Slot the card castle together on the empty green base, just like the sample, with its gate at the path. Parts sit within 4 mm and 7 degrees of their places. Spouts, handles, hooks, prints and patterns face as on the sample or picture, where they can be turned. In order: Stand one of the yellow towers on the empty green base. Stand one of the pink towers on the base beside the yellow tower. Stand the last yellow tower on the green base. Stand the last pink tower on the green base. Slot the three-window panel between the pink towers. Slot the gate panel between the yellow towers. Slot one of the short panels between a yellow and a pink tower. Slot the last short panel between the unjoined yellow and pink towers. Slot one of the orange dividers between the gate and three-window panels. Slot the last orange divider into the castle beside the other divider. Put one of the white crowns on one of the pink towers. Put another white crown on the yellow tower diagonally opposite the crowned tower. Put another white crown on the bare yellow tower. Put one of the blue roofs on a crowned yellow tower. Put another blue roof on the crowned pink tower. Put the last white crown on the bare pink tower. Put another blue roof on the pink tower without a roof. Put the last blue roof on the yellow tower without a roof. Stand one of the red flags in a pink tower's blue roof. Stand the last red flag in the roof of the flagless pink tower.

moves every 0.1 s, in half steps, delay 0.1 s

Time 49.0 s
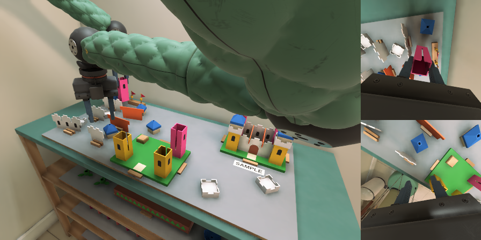C530 R440574376500600499596500529049e534513292 L436571455500600500574500567038e337445415

R435498536502586501500 L536432428501578503500e519476502
R434498537500586500500 L541454422499586502500e528488502
R437500537500584500500 L541478422497588501500e533504500
R431500538503586499500e449520516 L542488420499592502500e540506499
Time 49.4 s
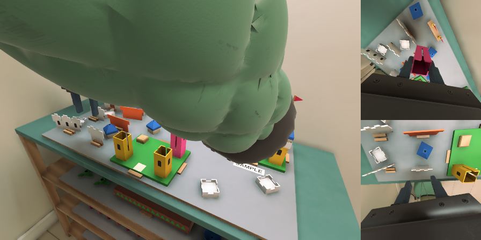C530 R427574383500600500596500472049e517525298 L442557443500600501597500526038e336435415

R432504537501588498500e416534533 L538504418500592500500e545514499
R434502537499586497500e414530537 L541508418500590500500e547518498
R431506534500584500500e422514539 L540510419499590502500e550522497
R437506535503582499500e435498540 L539512421499590502500e553522496
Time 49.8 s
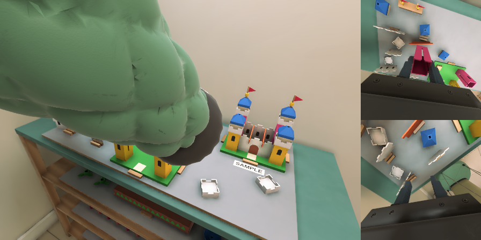C530 R410575393500600499552499414049e499532305 L452557424500600501587500450038e343435415

R442512530502576501500e431508530 L541518418500592500500e555524495
R452514526502564501500 L539520421500590500500e556524493
R465522519500548500500 L539522421499588502500e557528491
R474528512500534500500 L539524421500586500500e555530491
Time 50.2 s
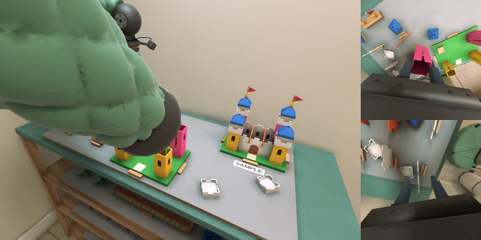C530 R398578401500600500497500400049e485534310 L460561407500600500534500406038e354437414

R487526505502518501500 L537526427498580499500e553530490
R496522498 L531530437500570500500e554532488
R500510500 L526530450500556500500e543532489
R501502498 L516534466500538500500e536534490
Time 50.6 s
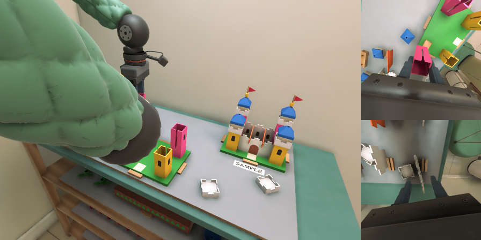C530 R394584403500600500481500402049e479537309 L468567392500600500474500403038e366441412

L505532480500520500500
L503520493
L500510500
L499506497
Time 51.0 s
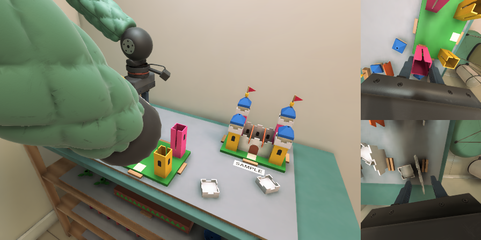C530 R394585403500600500481500402049e479538309 L470574387500600500457500410038e370445410

hold
hold
hold
hold
hold
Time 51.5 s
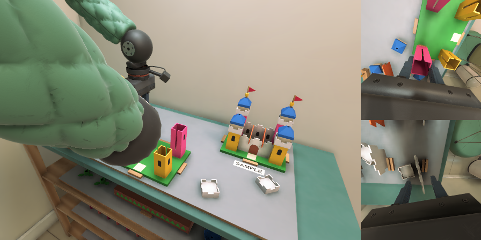C530 R394585403500600500482500402049e479538309 L470575387500600500457500410038e370446410

hold
R500506500501500498465 L501506494502502501500
R502516501 L502516492502504501500
R501530498 L502522492
R501538498 L502524496
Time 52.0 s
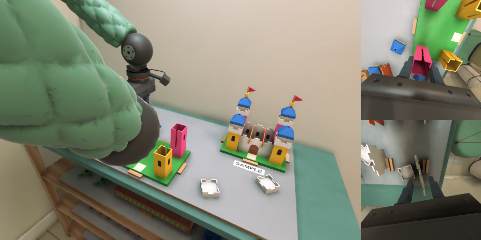C530 R394587403500600500481500402039e478538309 L470577387500600501456500410038e371448410

R501530498 L501522498
R501518498 L501516498
L501510498
R500500496
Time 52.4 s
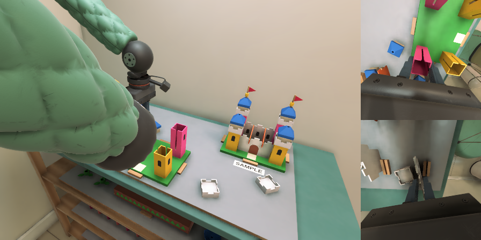C530 R394594403501600500482500402014e477539308 L471582386499600500456500410038e372451409

hold
R501498498
hold
hold
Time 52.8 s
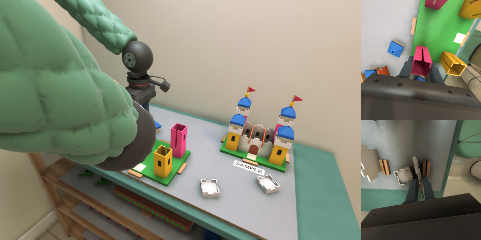C530 R394595403500600500482500402014e477540308 L470582386500600500456500410038e372452409

hold
hold
hold
R504496497
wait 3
Le520494494
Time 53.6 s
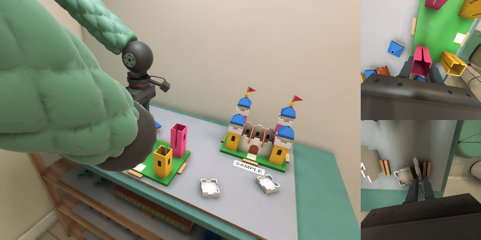C530 R394594403500600500482500402014e477540308 L470582386500600500456500410038e372452409

L502502496e537468491
Le555454486
Le559452483
Re495498506 Le555456482
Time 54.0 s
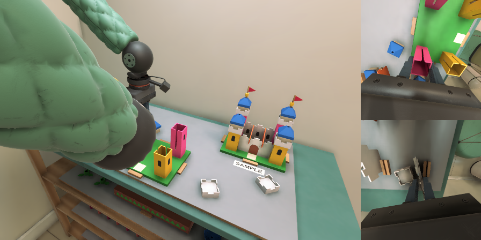C530 R394595403500600500482500402014e477539308 L471583386500600500456500410038e379444408

Re493492506 Le554458479
Le547468480
hold
L498498499
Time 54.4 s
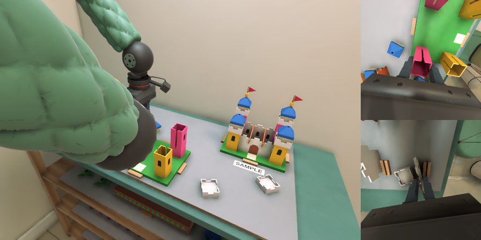C530 R394595403500600500482500402014e477539308 L471583386500600500456500410038e390432404

hold
hold
R500496496500500500485 L499496497502500501512e496522503
Le489528510
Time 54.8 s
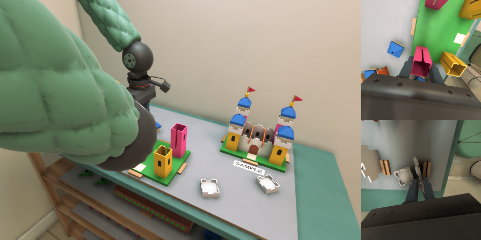C530 R394594403500600500482500402014e477539308 L471583386500600500456500410038e390431404

Le483530508
L501496498e483532508
R501498498 Le482534509
R500496500 L503492499e482530509
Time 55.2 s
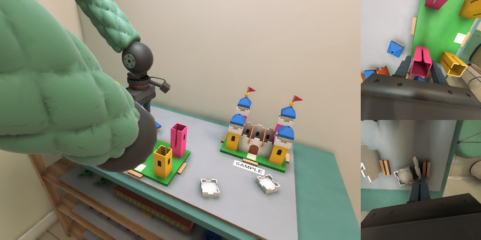C530 R394594403500600500482500402002e477540308 L470583386499600501456500410050e387435405

R502484496 L498488495e476528509
R505464494e506486507 L502472496e471522511
R512436479500502500500e504494506 L501456498500500500500e458524514
R524424454e538502489 L495452502e438536519
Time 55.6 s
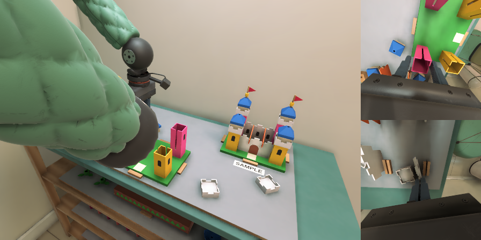C530 R395592403500600500482500402002e478538308 L471580387499600501456500410050e382437407

R545420428500504500500 L480450528e424530522
R566430407500508500500 L460468552e427516519
R580440400500508500500 L443482575e426508516
R590446401498508499500 L432490589e404528517
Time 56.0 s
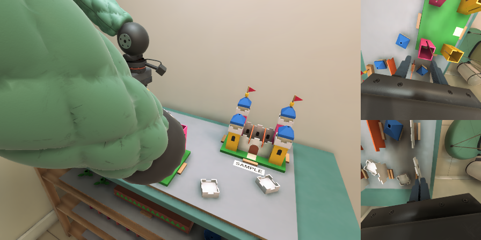C530 R404575389500600501478501403002e491540300 L466571393499600500456500410050e366440412

R598454413498510499500 L426498596e404542512
R609462423498510499500 L422506600e417530508
R623460440498512499500 L424506601e438512504
R628468458498512499500 L427512594500500500500e446516501
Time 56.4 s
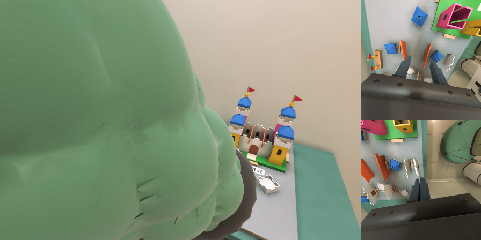C530 R422565372500600501472501404002e511540283 L452570412499600500455500410050e345443415

R635468480500510500500 L428512597e447520500
R636472497500510500500 L429516595e457522498
R636478515498510499500 L432522588e470526497
R627480531500510500500 L445524571e484530497
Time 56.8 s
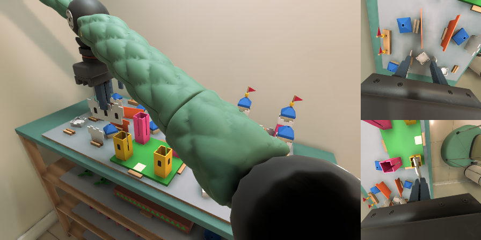C530 R454558366500600500463500407002e529533269 L433574437500600500455500410050e331445415

R615488538500508500500 L459534549e497540496
R602494541500508500500 L470534535e508540497
R577508534 L486528516e519532498
R551516524501502498500 L497518501
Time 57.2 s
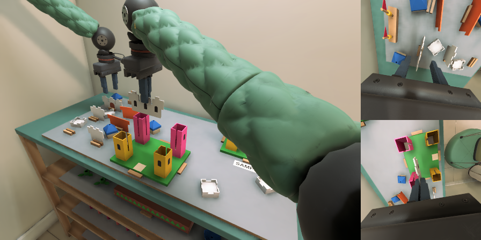C530 R480556374500600499457499410002e539526265 L424581449500600500456500410050e327450414

R525520512501502498500 L502508496
R506520501 L500504496
R499512497
R499504497
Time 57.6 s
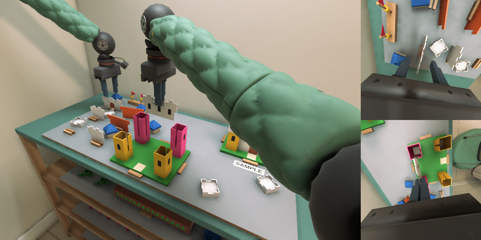C530 R487560378500600500456500410002e540525264 L423584450499600500456500410050e328452414

R498500499
hold
R499498497
hold
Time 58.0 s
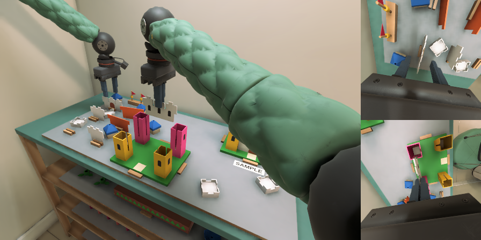C530 R487561378500600500456500410002e539525264 L423585450500600500456500410050e328452414

hold
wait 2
R499506502 L499506497500500500465
R498516504501498498500 L500516496
R497526501 L500530496
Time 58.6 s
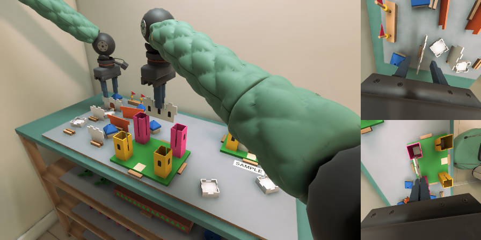C530 R487563378500600500456500410002e539525264 L423586450499600500456500410049e328452414

R498532499 L499538497501500498500
R501550498 L499530497
R501570498 L499520497
R499578497
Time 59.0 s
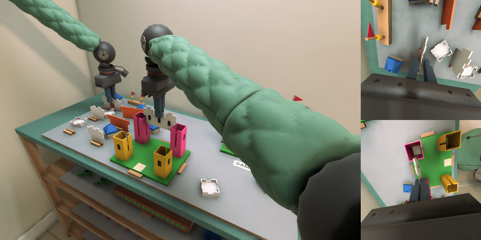C530 R487573379501600500456500410002e538527263 L423594449500600500456500410015e330458413

R499576497
R502554496
R502530496
R501512498
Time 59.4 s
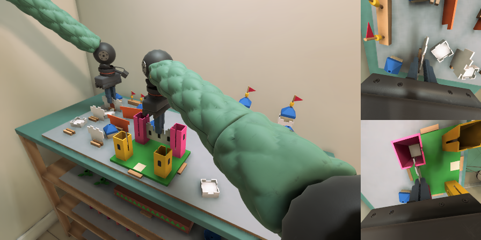C530 R487587378501600500456500410002e534531261 L423594449500600500456500410015e330459413

hold
hold
hold
R496500500
R493506501
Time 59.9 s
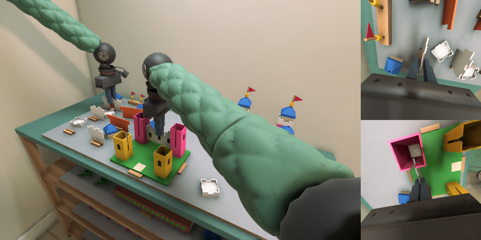C530 R487588379501600500456500410002e534532261 L423594449500600500456500410015e330459413

R493514501
R496518500502500501500 L499498497
R496514500
R498508499
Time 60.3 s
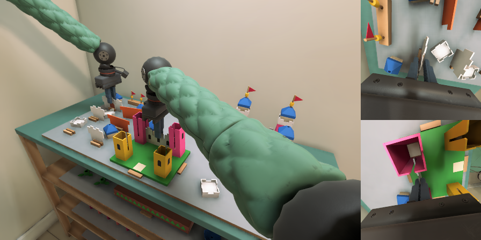C530 R486591379501600500456501410002e533533261 L423594449500600500456500410015e330459413

R502502496
R505502494
hold
R504502495
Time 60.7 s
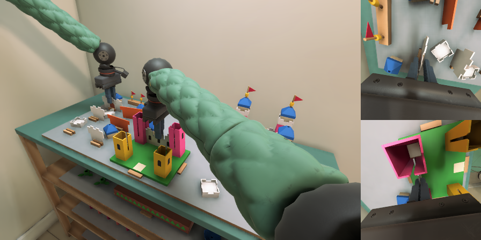C530 R486591379501600501456501410002e533533260 L423594449500600500456500410015e330459413

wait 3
R507500494
R512500493
R511500492
hold
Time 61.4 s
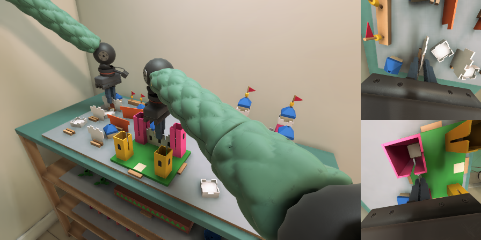C530 R487591378500600501456501410002e534533260 L423594449500600500456500410015e330459413

R502500496
R496500500
hold
hold
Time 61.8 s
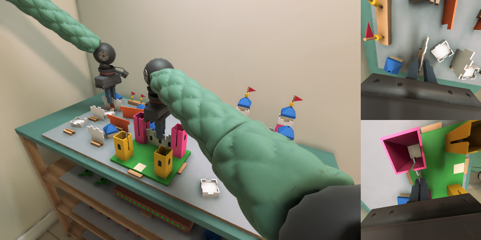C530 R487591378501600500456501410002e533533260 L423594449500600500456500410015e330459413

hold
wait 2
Le528498502
L502496496e548476505
Le557466505
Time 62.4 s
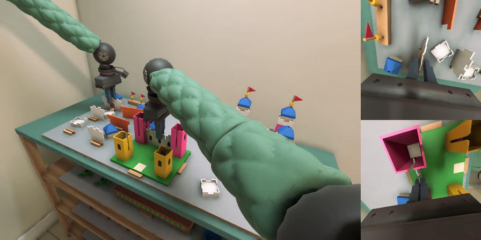C530 R487591378501600501456501410002e533533260 L423594449500600500456500410015e331458413

Le565464504
Le564470501
Le564474499
Le565478497
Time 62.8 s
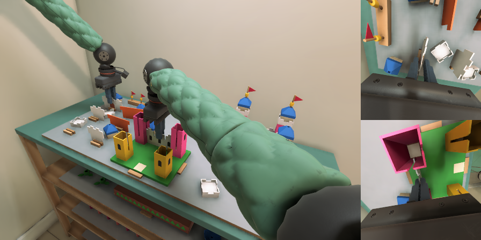C530 R487591378501600501456501410002e533533260 L423594449500600500455500410015e342446415

L498496499e562484496
Le539500496
hold
hold
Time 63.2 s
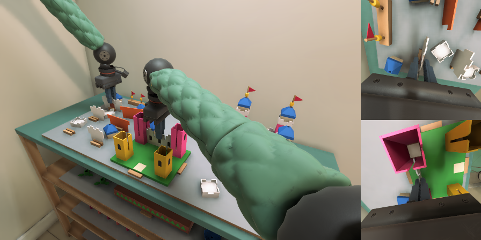C530 R487591378501600500456501410002e533533260 L424594449500600500456500410015e352438414

hold
R499498497500500500512 L499496497500500500485
hold
R499496497 L499498497
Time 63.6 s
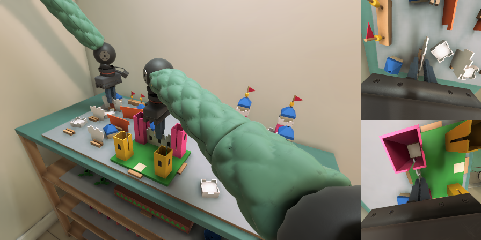C530 R487591378501600501456501410002e533533260 L423594449500600500456500410015e352438414

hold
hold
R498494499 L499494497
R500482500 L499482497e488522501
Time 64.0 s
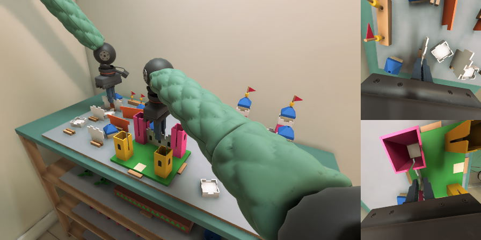C530 R487591378501600500456501410014e533533260 L423594449500600500456500410002e352438414

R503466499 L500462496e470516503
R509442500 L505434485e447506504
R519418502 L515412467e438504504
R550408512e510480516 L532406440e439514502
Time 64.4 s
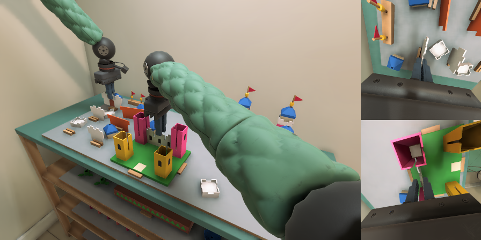C530 R487587378501600500456501410014e535531261 L424589449500600500456500410002e344437415

R578416517e534456518 L548418412e451538501
R597428519e548440520 L556436398e468558498
R613434527 L562448390e503546499
R614448525499500502500 L566460383e544516501
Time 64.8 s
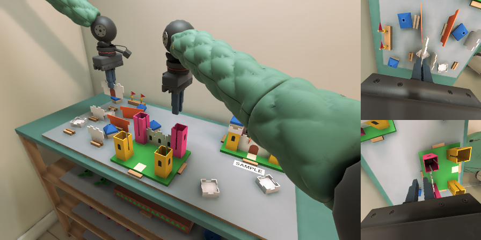C530 R503566382501600501456501410014e544522262 L433568432500600501456501410002e331439415

R612454524 L569466380e568496501
R599470520e517470519 L566474378e573502499
R585476518e509468519 L565472380e577504496
R560498513 L564478378e589508493
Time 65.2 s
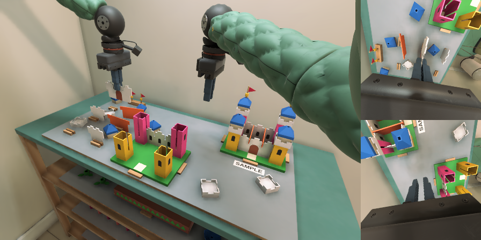C530 R527557388500600500456500410014e550513263 L448561407500600501456501410002e340439415

R536520508e492506516 L564486378e591514490
R515522505e490504517 L563486384500498500500e592516488
R502516501 L562490386e594520482
R496512498 L557504392e593524480
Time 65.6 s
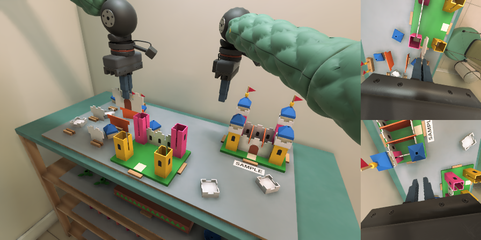C530 R538560390500600500456500410014e551511264 L463557380500600501456500410002e359438413

R496504498 L551514405
L537528427
L522532457
R494498499 L506534478
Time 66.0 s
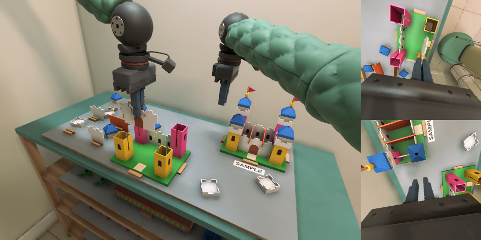C530 R538562390500600500456500410014e551513264 L475561360500600501456500410002e377443409

L499524493
L497512501
L497504501
hold
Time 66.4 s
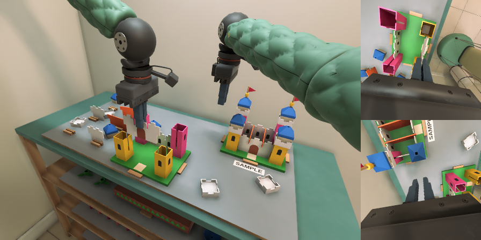C530 R537562390500600500456500410014e551513264 L476567357500600500456500410002e379448408

hold
hold
hold
hold
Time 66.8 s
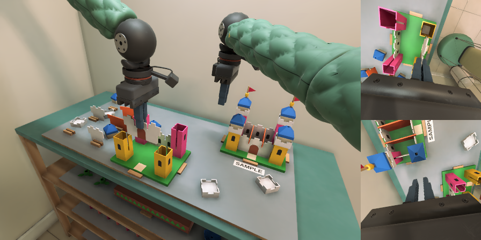C530 R538562390500600500456500410014e551513264 L477567357500600500456500410002e380449408

hold
hold
R496496500
R493496501 L496498500
hold
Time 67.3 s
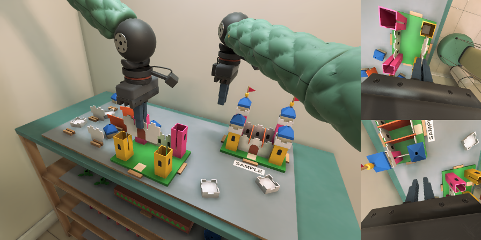C530 R537562390500600500456500410014e551513264 L476567357500600500456500410002e379449408

hold
L496496498
hold
Re491494514 L496500498
L498508495500502500500
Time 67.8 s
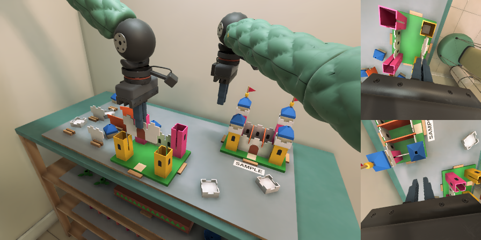C530 R537562391500600500456500410014e550513264 L476568358500600500456500410002e379448408

L499518493
L498528495
L498532499
L497540501
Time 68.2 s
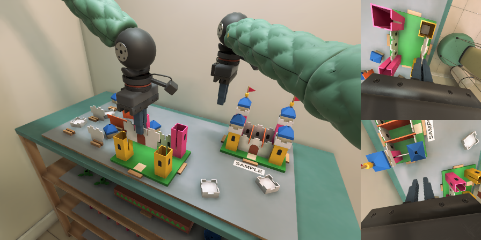C530 R537562391500600500456500410014e550512264 L476573357500600500456500410002e380451407

L496548498e511540490
L496552498501500498500e514538489
L498546499
L496534498
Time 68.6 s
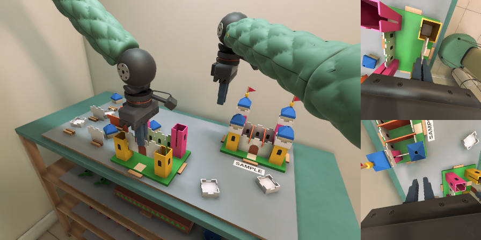C530 R537562391500600500456500410014e550512264 L476583357500600500456500410002e382458405

L498518499
hold
hold
hold
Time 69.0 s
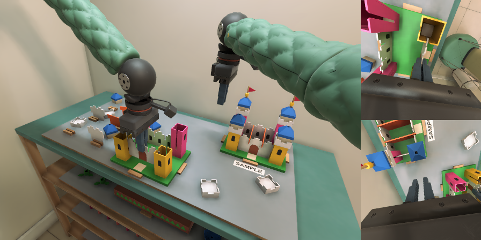C530 R537562391500600500456500410014e550512264 L476587357500600500456501410002e383461404

L499502497
L504508495
L504514495
L502516496
L502514496
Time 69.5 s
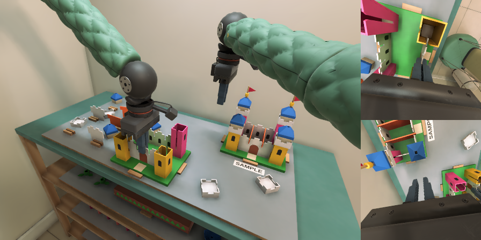C530 R537562391500600500456500410014e550512264 L477589357500600501456500410002e384463404

L501506498
L496500498
L491500500
hold
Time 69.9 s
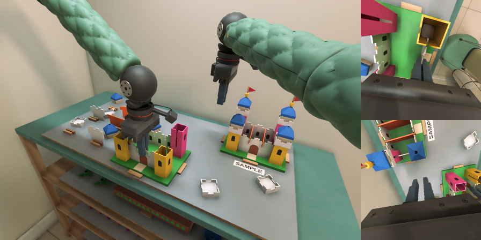C530 R537562391500600500456500410014e550512264 L477591357500600500456501410002e383465403

L493500501
hold
hold
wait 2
Le518488495
